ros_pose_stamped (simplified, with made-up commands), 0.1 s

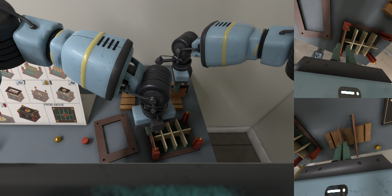R 535 -129 82, 0 0 -100, 100 0 0, 3. L 317 -18 110, 1 1 -100, 24 -97 -1, 17. Base. Head 0 50. Camera 93 0 541, 64 0 -76, 0 -100 0
right_pose: {position: {x: 0.5352, y: -0.1290, z: 0.0816}, orientation: {x: -0.706, y: -0.708, z: 0.003, w: 0.000}}
right_gripper: {position: 0.0034}
left_pose: {position: {x: 0.3174, y: -0.0176, z: 0.1097}, orientation: {x: -0.993, y: -0.121, z: -0.004, w: 0.003}}
left_gripper: {position: 0.0174}
base: {forward: 0.0000, left: 0.0000, turn_left: 0.000}
head: {pan: 0.000, tilt: 0.871}

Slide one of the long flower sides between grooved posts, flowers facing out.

right_pose: {position: {x: 0.5306, y: -0.1302, z: 0.1058}, orientation: {x: -0.723, y: -0.691, z: 0.003, w: 0.000}}
right_gripper: {position: 0.0000}
left_pose: {position: {x: 0.3517, y: -0.0038, z: 0.1213}, orientation: {x: -0.978, y: -0.208, z: -0.004, w: 0.004}}
left_gripper: {position: 0.0264}
base: {forward: -0.0001, left: -0.0001, turn_left: 0.000}
head: {pan: 0.002, tilt: 0.870}
